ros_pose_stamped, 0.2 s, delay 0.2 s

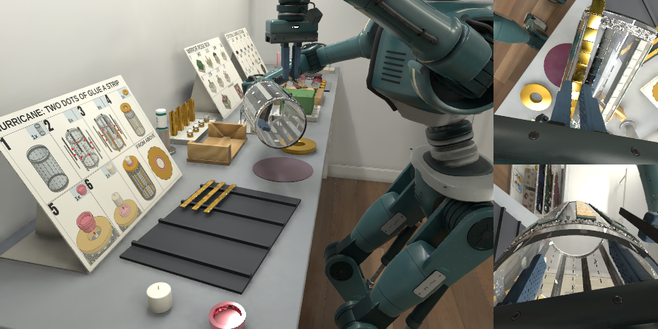R 389 -22 186, -25 97 -2, -30 -6 95, 82. L 346 -8 280, -2 -1 -100, 96 29 -2, 11. Base. Camera 397 949 459, 5 -92 -40, -100 -5 0
right_pose: {position: {x: 0.3892, y: -0.0225, z: 0.1865}, orientation: {x: -0.198, y: 0.685, z: 0.701, w: 0.019}}
right_gripper: {position: 0.0821}
left_pose: {position: {x: 0.3463, y: -0.0083, z: 0.2803}, orientation: {x: -0.594, y: -0.804, z: 0.009, w: 0.003}}
left_gripper: {position: 0.0114}
base: {forward: 0.0000, left: 0.0000, turn_left: 0.000}

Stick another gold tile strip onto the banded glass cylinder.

right_pose: {position: {x: 0.3887, y: -0.0222, z: 0.1883}, orientation: {x: -0.197, y: 0.680, z: 0.706, w: 0.019}}
right_gripper: {position: 0.1100}
left_pose: {position: {x: 0.3510, y: -0.0238, z: 0.2813}, orientation: {x: -0.622, y: -0.783, z: 0.013, w: -0.006}}
left_gripper: {position: 0.0065}
base: {forward: 0.0000, left: 0.0001, turn_left: 0.000}
